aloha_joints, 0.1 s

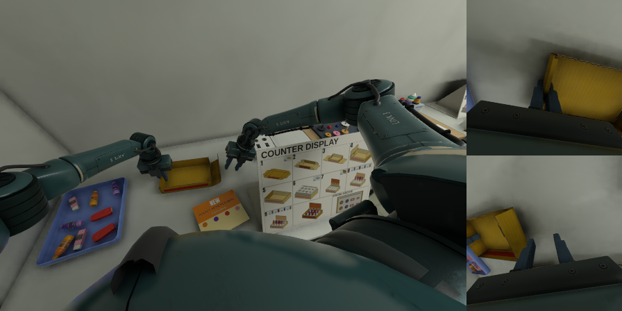R joints 86 46 -118 90 -76 42 -130, 489 -200 45, 9 36 -93, -26 -89 -37, 37. L joints 76 8 -107 48 -88 66 28, 573 83 17, 2 0 -100, -24 -97 0, 6. Torso joints 444. Base. Head -24 47. Camera 101 -33 571, 62 -28 -73, -41 -91 0
[1.335, 0.141, -1.868, 0.845, -1.543, 1.151, 0.492, 0.06, 1.497, 0.811, -2.057, 1.564, -1.326, 0.726, -2.276, 0.34, 0.444, 0.000, 0.000, 0.000, -0.420, 0.822]

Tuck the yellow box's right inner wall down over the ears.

[1.321, 0.134, -1.869, 0.823, -1.540, 1.148, 0.480, 0.06, 1.497, 0.809, -2.056, 1.561, -1.325, 0.728, -2.275, 0.34, 0.444, 0.000, 0.000, 0.000, -0.418, 0.821]
